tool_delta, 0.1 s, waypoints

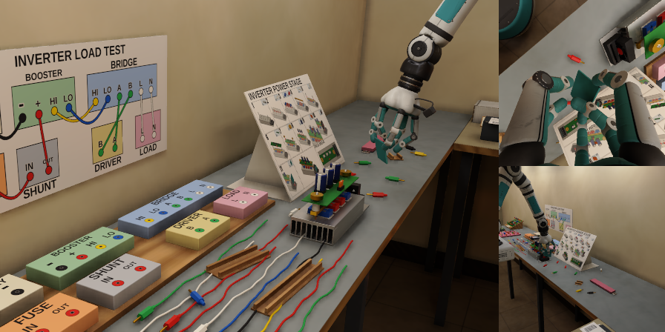R 376 380 1460, -31 95 -6, -87 -25 44, 38, tips 0 -35 147, 37 -12 147, -6 -8 130, -21 31 147, -33 -10 146. Base. Camera 523, 1 30 95, 100 -5 0

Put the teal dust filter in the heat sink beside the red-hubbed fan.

R522512510498512478485i494504498m500500500r505496498l500500500 B500500500
